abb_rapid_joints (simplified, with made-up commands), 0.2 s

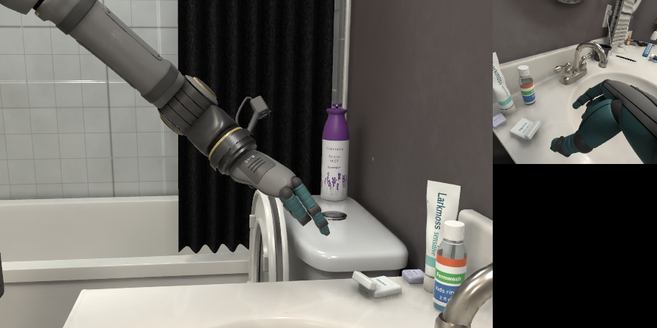R joints -21 28 1 102 106 -42 -17, 594 84 114, 59 18 -79, 29 -96 0, 36, tips 13 6 105, 13 72 106, 5 37 62. Torso joints 516. Camera 457 -520 313, 9 97 -20, 100 -9 0
MoveAbsJ [-20.7,28.3,0.6,102.5,105.9,-42.0,-16.6], v10, fine, tool0;
g_MoveTo 35.7;
Set_thumb [13.0,6.2,104.6];
Set_index [12.8,72.1,105.5];
Set_middle [5.4,36.9,61.9];
Set_torso [516.2];

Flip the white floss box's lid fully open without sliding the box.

Stop;
